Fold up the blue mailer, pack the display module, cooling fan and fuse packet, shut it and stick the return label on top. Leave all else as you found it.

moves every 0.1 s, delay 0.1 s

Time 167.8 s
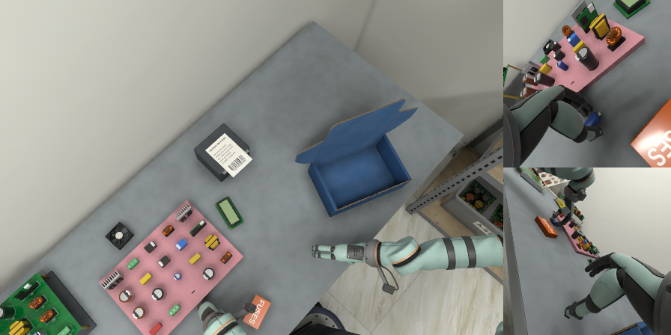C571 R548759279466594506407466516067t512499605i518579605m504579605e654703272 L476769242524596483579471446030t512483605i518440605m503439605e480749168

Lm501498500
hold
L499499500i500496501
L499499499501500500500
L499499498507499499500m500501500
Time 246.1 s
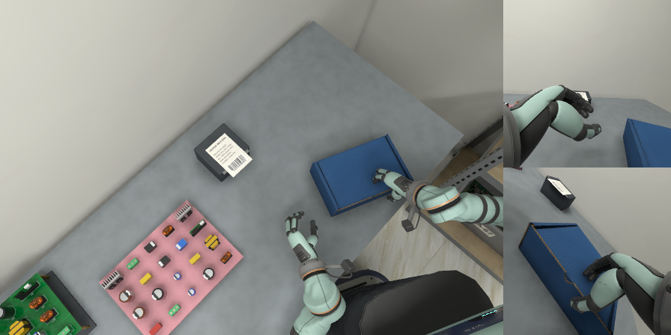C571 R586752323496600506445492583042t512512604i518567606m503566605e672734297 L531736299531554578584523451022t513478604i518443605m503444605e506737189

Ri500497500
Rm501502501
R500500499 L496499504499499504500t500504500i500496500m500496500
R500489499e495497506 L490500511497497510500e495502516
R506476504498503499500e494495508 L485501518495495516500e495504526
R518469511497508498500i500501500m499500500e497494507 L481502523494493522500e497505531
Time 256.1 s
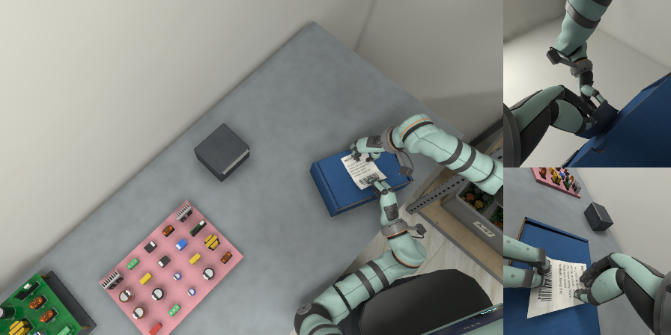C571 R574749344512599496406513532014t513526605i518553606m503552606e655723311 L579747326469551580519586453000t513466604i518456604m503458605e534746238

R500508499
R501507499i500501500m500501500 Lt499493497m501505498
Rm500503500
Ri500503501
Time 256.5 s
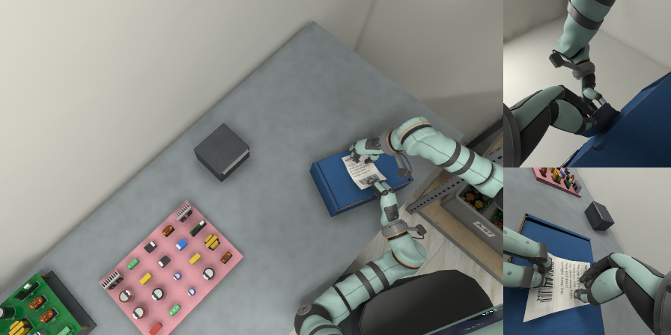C571 R573751344511599496406511532012t513526605i517550605m504550605e655723310 L579747326469551580519586453000t513466604i518457604m503457606e534746238

L500499500
Ri500504501m500503501 Lt499494498i500503499m500503498
Ri501505502 Lt500498500i500501500m500501500
Rm500503502 L500499499t500501500i500499500m500499500
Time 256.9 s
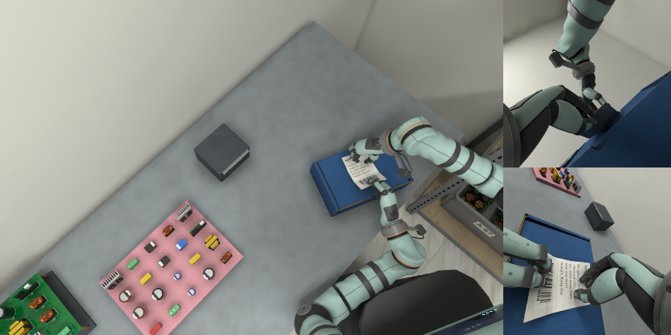C571 R573751344511599496406511532012t513526605i517550604m504552604e655724310 L579747326469551580519586453000t513466604i518457604m503457606e534746238

Ri501505502 Lt500501500i500498500m500499500
Ri501506502m500503502 Lt500502500i500498500m500498500
Lt500503500i500497500m500497500
Ri501507502m499504502 Lt500507500i500494500m500493500
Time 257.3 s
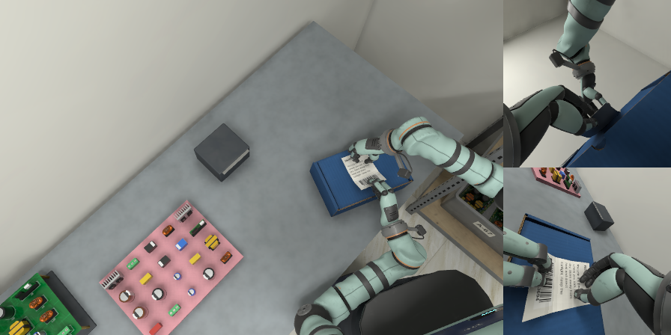C571 R574751344511599496406511532013t513526605i518551605m504552605e655723310 L579747325469551580519586453000t513468604i518455604m503456606e534746238

Lt500509500i500493500m500491499
Lt500509501i500494501
Ri501508502 Lt500507500i500496501m500496500
Lt500505500
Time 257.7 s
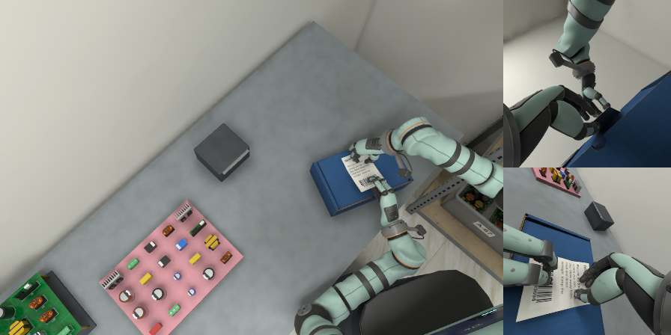C571 R574751344511599496406511532013t513526605i518551605m503552605e655723310 L579747325469551580519586453017t513477604i518448605m503447605e534746238

hold
Ri501509502 L501498499
L501498498t499500500
Rm500505503
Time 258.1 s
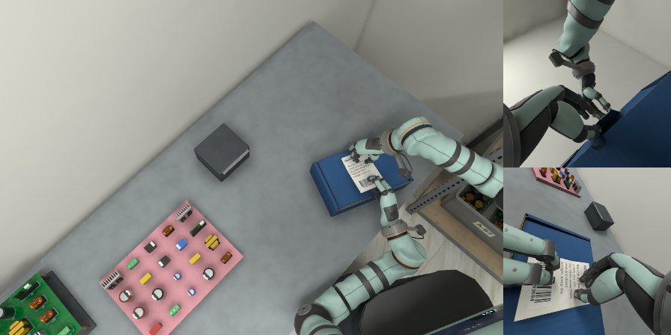C571 R574751344511599496406511532013t513526605i518551605m503552605e655723310 L579747326469551580519586453021t513480604i518447605m503446605e534746238

Ri500510503 L501499498t500498501
L501499497
L501499496t500498500
Ri501510502 L501499496t500497500
